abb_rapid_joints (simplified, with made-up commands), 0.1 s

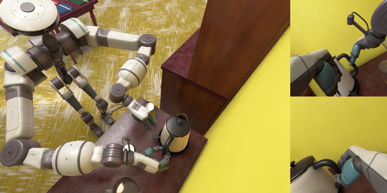R joints 101 35 -73 79 -112 31 -105, 973 -25 1043, 15 81 -56, 98 -18 0, 18, tips 21 38 153, 30 76 155, 6 76 154. L joints 111 34 -87 110 15 -84 86, 846 35 1074, 54 8 -84, -83 -9 -55, 0, tips 29 -54 100, 26 -59 153, 8 -54 93. Torso joints 434. Camera 1054 -207 1804, -40 42 -81, 77 64 -5
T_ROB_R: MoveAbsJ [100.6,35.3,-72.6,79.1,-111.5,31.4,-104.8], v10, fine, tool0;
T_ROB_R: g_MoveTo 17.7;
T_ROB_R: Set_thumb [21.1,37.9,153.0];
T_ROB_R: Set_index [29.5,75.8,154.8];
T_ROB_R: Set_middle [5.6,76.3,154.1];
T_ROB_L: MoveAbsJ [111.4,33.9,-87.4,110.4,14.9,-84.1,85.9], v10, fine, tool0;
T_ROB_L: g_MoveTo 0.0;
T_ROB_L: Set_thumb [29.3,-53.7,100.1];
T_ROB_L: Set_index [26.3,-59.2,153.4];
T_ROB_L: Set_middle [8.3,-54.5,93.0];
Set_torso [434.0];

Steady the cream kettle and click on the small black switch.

T_ROB_R: MoveAbsJ [100.5,35.2,-72.7,79.0,-111.5,31.3,-104.9], v10, fine, tool0;
T_ROB_R: g_MoveTo 2.7;
T_ROB_R: Set_thumb [22.6,52.7,149.0];
T_ROB_R: Set_index [29.3,65.6,151.7];
T_ROB_R: Set_middle [5.9,72.2,152.5];
T_ROB_L: MoveAbsJ [107.5,33.5,-90.0,108.7,8.8,-82.5,89.1], v400, fine, tool0;
T_ROB_L: Set_thumb [29.5,-54.7,99.4];
T_ROB_L: Set_index [26.0,-60.9,154.3];
T_ROB_L: Set_middle [8.1,-54.9,92.7];
Set_torso [435.1];
